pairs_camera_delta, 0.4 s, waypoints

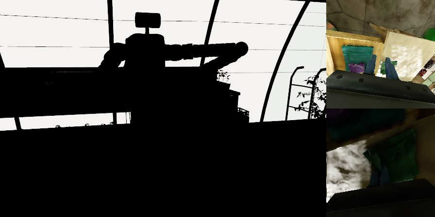R 64 152 1400, 7 97 24, 99 -10 13, 5. L 263 -51 1582, -3 99 -13, 21 -12 -97, 26. Base. Camera 1282, 1 -97 -23

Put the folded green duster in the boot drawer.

R: position x=+5 y=-21 z=-4 rotation rx=+0.0 ry=-0.2 rz=+0.6 grip=-5 | L: position x=+0 y=+0 z=+0
